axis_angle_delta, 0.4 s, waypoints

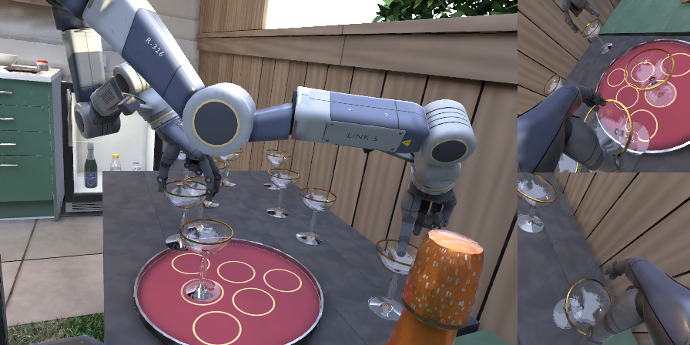R 644 -379 874, 0 0 -100, 81 58 0, 96, tips 15 -12 123, 24 106 124, 6 106 125, -10 40 66, -22 39 60. L 301 -119 875, 0 1 -100, -88 48 1, 83, tips 15 2 124, 24 -97 125, 6 -96 125, -10 -42 56, -22 -42 50. Base. Camera 137 -791 1141, 41 86 -30, 91 -39 13

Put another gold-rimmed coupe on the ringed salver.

right position: -0.1 0.0 0.0; rotation: 0.66 -0.69 -0.30 0.4; thumb: 0.0 -0.1 0.0; index: 0.0 0.1 0.0; middle: 0.0 0.0 0.0; ring: 0.0 0.0 0.0; little: 0.0 0.0 0.0
left position: 1.2 -3.0 0.2; rotation: -0.96 -0.20 0.18 1.0; gripper: 6.8; thumb: 0.0 -1.6 0.1; index: -0.1 0.9 0.1; middle: 0.0 0.7 0.0; ring: 0.1 0.1 0.0; little: 0.1 0.1 0.0
base: 0.0 0.0 0.0
